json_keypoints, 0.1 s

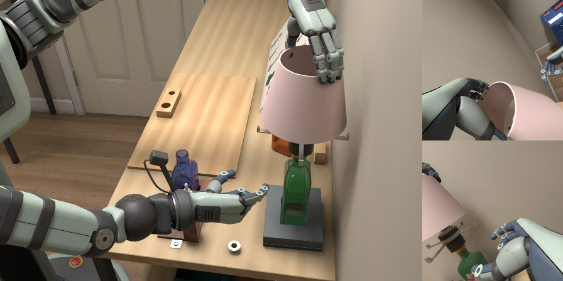R 614 114 1009, 10 97 -20, 99 -11 -1, 35, tips 12 7 104, 13 72 105, 6 36 62, -8 34 55. L 662 245 1174, 7 -7 -100, -75 66 -9, 81, tips 13 17 100, 17 -95 101, 3 -95 102, -11 -92 102. Base. Camera 829 -372 1545, -38 67 -64, 89 46 -5
{"right": {"points": [601.7, -3.2, 1032.8, 587.0, 116.6, 1008.8, 641.5, 110.7, 1008.4], "thumb": [12.4, 6.8, 104.3], "index": [12.8, 72.0, 105.3], "middle": [5.6, 36.4, 61.9], "ring": [-8.4, 33.8, 55.0]}, "left": {"points": [653.5, 253.3, 1293.1, 624.1, 278.4, 1168.8, 699.4, 212.4, 1178.4], "thumb": [12.6, 16.6, 100.1], "index": [17.3, -95.0, 101.1], "middle": [3.5, -95.3, 102.4], "ring": [-10.8, -91.6, 101.6]}, "base": [0.0, 0.0, 0.000]}

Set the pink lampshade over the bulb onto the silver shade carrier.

{"right": {"points": [589.7, -16.4, 1034.0, 574.4, 103.3, 1010.0, 628.8, 97.7, 1009.6], "thumb": [12.4, 6.9, 104.3], "index": [12.1, 72.4, 105.3], "middle": [5.6, 36.4, 62.0], "ring": [-8.9, 34.1, 55.6]}, "left": {"points": [653.1, 252.9, 1274.7, 624.0, 278.0, 1150.4, 699.2, 212.0, 1160.2], "thumb": [10.0, -0.6, 104.2], "index": [16.7, -85.4, 104.5], "middle": [4.3, -88.3, 103.4], "ring": [-9.8, -83.6, 103.6]}}
